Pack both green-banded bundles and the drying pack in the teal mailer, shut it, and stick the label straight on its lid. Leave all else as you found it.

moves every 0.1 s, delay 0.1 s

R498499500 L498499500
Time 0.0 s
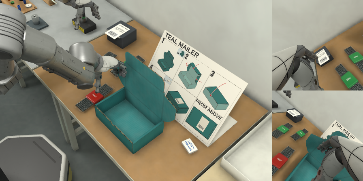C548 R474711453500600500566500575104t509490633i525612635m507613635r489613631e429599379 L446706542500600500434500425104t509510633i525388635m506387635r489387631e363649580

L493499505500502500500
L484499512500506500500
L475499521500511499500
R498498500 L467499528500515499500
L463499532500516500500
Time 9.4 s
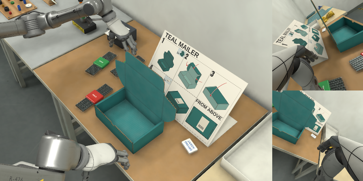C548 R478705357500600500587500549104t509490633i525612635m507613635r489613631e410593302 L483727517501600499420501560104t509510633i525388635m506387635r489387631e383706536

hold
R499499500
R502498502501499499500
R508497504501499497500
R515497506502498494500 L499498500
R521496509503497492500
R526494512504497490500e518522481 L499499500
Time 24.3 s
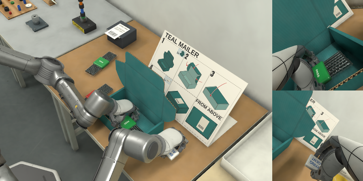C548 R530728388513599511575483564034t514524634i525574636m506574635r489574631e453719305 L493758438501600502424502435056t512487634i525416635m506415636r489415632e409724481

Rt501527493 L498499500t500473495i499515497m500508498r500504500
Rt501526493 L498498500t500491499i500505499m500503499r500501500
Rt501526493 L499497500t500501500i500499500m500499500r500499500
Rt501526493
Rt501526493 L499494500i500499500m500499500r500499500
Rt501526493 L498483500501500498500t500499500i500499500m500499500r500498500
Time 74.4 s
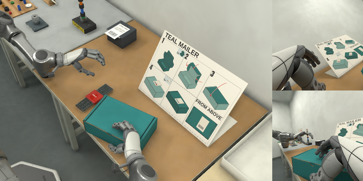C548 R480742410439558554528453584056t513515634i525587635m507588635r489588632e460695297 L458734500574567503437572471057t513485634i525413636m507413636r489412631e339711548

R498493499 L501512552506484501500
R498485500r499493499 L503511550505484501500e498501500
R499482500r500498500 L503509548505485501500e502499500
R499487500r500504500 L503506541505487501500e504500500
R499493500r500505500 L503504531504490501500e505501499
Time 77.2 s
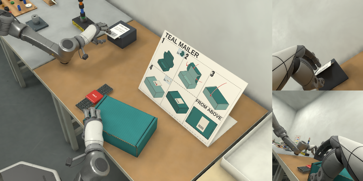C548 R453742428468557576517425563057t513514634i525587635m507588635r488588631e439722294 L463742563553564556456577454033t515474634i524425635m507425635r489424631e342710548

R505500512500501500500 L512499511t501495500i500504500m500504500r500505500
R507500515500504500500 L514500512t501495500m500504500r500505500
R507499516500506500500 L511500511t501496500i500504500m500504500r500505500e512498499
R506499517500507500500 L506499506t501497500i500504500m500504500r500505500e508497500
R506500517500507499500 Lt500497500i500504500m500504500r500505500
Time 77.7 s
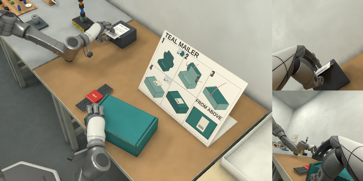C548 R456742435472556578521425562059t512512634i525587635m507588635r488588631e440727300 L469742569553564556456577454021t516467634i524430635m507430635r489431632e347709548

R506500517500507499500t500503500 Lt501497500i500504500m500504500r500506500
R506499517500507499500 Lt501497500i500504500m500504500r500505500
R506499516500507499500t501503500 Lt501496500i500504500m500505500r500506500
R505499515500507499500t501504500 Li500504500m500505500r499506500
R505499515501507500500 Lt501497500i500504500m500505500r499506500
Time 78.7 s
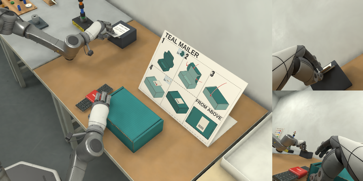C548 R462742450491557581535425556057t513514634i525587635m507588635r488588631e436740311 L468739568553564556456577454003t517460634i525443636m506440635r488444631e346708549

R498474483492493495500t500501500 L496474495t501488497i499504498m500505499e499487506
R505470486489490493500t500498500 L496471495t501485495i499506498m500505498r500501500
R514473488487489493500 L497474496t501489496i499507498
R520478489486488493500t500498500 L497481498t500491497m500503499
R527484490486488493500 L498488499t500491496r500501500
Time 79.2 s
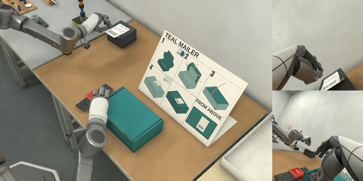C548 R464730443487572569517434573056t513515634i525587635m507588635r488588631e461704304 L466727566553564556456577454000t518453633i525444635m507445634r489445631e344702552

R532489490486488493500 Lt500491496
R536493491486489493500 Lt500491496
R538494491486489493500e526433526 Lt500491497
R538495491486489493500e520444528 Lt500491497e502502499
R537496491485488493500e517454530 Lt500498500i499502499m500500501
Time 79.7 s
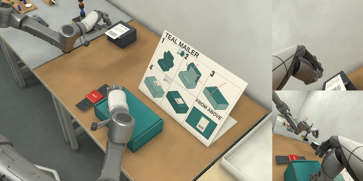C548 R482727437485588546493453588056t513515634i525587635m507588635r488588631e476667313 L466725566553564556456577454000t518453633i525444635m507445634r489446631e344702552

R537496492485488492500e515462533 Lt499501501i499501500r500499500
R537496492485489492500e513468533 Lt500501500
R536496493486489493500e512474535 Lt500499499
R535496493486489493500e512480538 Lt500498499i500503499
R534497493486489492500
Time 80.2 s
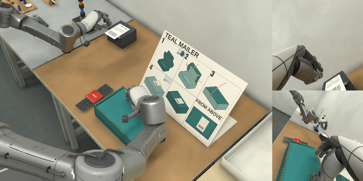C548 R503725432491598520469478593056t513515634i525587635m507588635r488588631e482651329 L466725566553564556456577454000t518455633i525444636m507445635r489445631e344702552

R532497494486489492500
R525498495489491494500
R517498497492494496500
R508499498
R502499500498499499500
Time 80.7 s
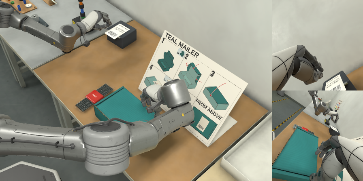C548 R517725429499600501454499589056t513515634i525587635m507588635r488588631e485647341 L466725566553564556456577454000t518455633i525444635m507445635r489445631e344702552

hold
hold
hold
hold
Rt501503500i500496500m500496500r500497500 L497508497t500499500i499500500m500499500r500498500
Rt501507500i500493500m500493500r500493500 L494517495t499506500i500494500m500492500r500491501e501508497
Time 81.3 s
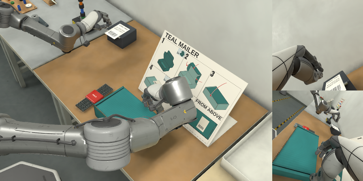C548 R517725429500600499454500589056t513515634i525587635m507587635r488588631e485647342 L466725566553564556456577454000t518455633i525444635m507445635r489445631e344702552

Rt502510500i500490500m500490500r500490500 L494523495t498513501i501487500m500491499r500487500e501510496
Rt502510500i500495500m500495500r500490500 L496522496t498515501i500485500m500485500r500485500e502511495
Rt500503500i500495500m500495500r500495500 L497524497
Rt500502500i500496500m500496500r500497500 L499523499m500493501
Ri500498500m500499500 L503518503
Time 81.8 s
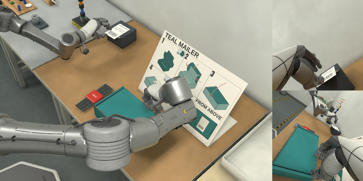C548 R517725429500600499454500589035t515526634i525577635m507578636r488576631e485647342 L464737564553564556456577454025t515470634i525429635m507430635r489428631e343707550

Rt500507499i499496499m500498499 L507511508
Rt500501500i500499500m500499500 L508506509
Rt500502500i500498500m500498500 L508501509
Rt500506498i500496499m500497499
Rt500499500i500501500m500499500 L501498502
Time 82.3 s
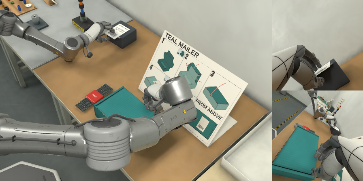C548 R517725429500600499454500589028t515529634i525573635m507574635r488574631e485647342 L468743568553564556456577454028t515471634i525428635m507428635r489427631e346710548

hold
Rm500501501
hold
hold
L499499498
hold
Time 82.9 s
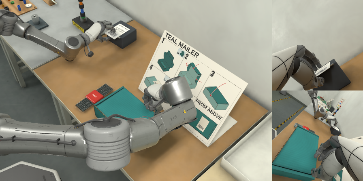C548 R517725429500600499454500589030t515528634i525574635m507573636r488574631e485647342 L468743568553564556456577454028t515471634i525428635m507428635r489427631e346710548

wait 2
Lt501495500i500503500m500504500r500503500
Lt501494500i500505500m500505500r500505500
Lt501494500i500505500m500505500
Lt501495500i500505500m500505500r500505500
Lt501496500i500505500m500505500r500505500
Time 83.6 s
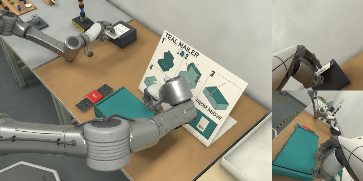C548 R517725429500600499454500589030t515528634i525574635m507573636r488574631e485647342 L468743568553564556456577454016t516465634i525433635m507433636r489432631e346710548

Lt501496500i500505500m500506500r500505500
Lt501496500i500505500m500506500r500505500
Lt501496500i500506500m500506500r500505500
Lt501495500i500506500m500501499r500505500
L500500500t501494500i500501500r500505500
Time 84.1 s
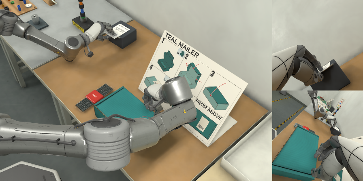C548 R517725429500600500454500589030t515528634i525574635m507573636r488574631e485647342 L468742568553564556456577454005t517461635i525440636m507439637r489440631e346710548

Lt501495498i499503498m500504498r500507500
Lt501491496i499506497m500505499
Lt501492497r500502499
Lt501491497r500503499
Lt501491497i499504499
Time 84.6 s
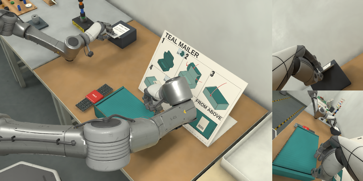C548 R517725429500600500454500589030t515528634i525574635m507573636r488574631e485647342 L468742568553563556456577454002t517460634i525442635m507441635r489444632e347710548

Lt501491497r500502499
Lt501490497i499505498m499504499r500503498
L500501500t501489497i499506498
L500500500t501488497
L500498500t501488496i499507498m500505498e504496501
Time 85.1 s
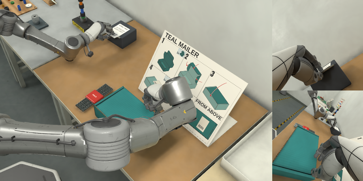C548 R517725429500600500454500589030t515528634i525574635m507573636r488574631e485647342 L468742568553563556456577454000t517458634i525442635m506441636r489444631e346710548

L500498500t500487496i498508497
L500498500t500487495i498509497m500505498r500504498
L500498500t500486495
L499495499t500486495
L498490498t500486495
